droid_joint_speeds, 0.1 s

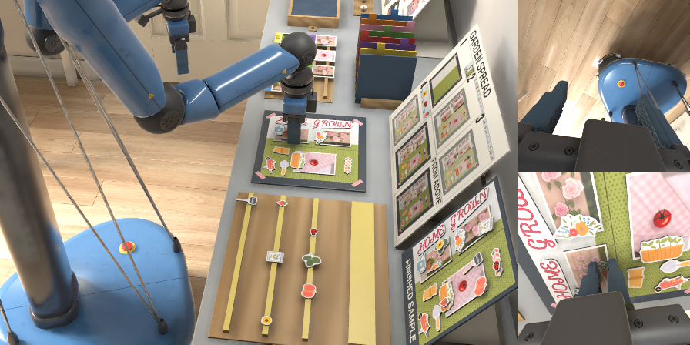R joints -20 17 83 0 -100 40, 511 -62 19, 0 0 -100, -35 -94 0, 14. L joints 19 -19 125 0 -107 -19, 301 290 38, 0 0 -100, 0 -100 0, 94. Torso joints 651. Base. Camera 168 -1175 953, 17 72 -67, 97 -23 0

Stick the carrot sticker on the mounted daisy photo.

[0.00, 0.01, -0.02, 0.00, 0.01, 0.00, 0.69, -0.01, 0.01, -0.01, 0.00, 0.00, 0.01, 0.00, 0.000, 0.000, 0.000, 0.00]
